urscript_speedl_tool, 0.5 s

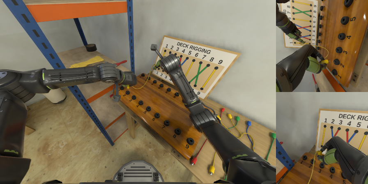R 122 329 553, -38 78 50, 63 -18 75, 4, tips 16 33 125, 16 59 126, 7 45 63, -10 43 56, -22 42 51. L -59 383 427, -23 81 54, -95 -8 -29, 4, tips 16 -32 124, 16 -58 126, 7 -45 63, -10 -43 56, -22 -42 51. Base. Head 0 46. Camera 526, 0 72 69, 100 0 0

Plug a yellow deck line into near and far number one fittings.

speedl(in_tool([0.012, 0.014, 0.068, 0.01, 0.06, 0.16]), a=5) # right
rq_move(255) # right
set_thumb([0.000, 0.000, 0.000]) # right
set_index([0.000, 0.000, 0.000]) # right
set_middle([0.000, 0.000, 0.000]) # right
set_ring([0.000, 0.000, 0.000]) # right
set_little([0.000, 0.000, 0.000]) # right
speedl(in_tool([-0.025, 0.015, 0.041, -0.01, -0.11, -0.07]), a=5) # left
rq_move(255) # left
set_thumb([0.000, 0.000, 0.000]) # left
set_index([0.000, 0.000, 0.000]) # left
set_middle([0.000, 0.000, 0.000]) # left
set_ring([0.000, 0.000, 0.000]) # left
set_little([0.000, 0.000, 0.000]) # left
set_base([0.000, 0.000, 0.000])
set_head([0.00, 0.00])
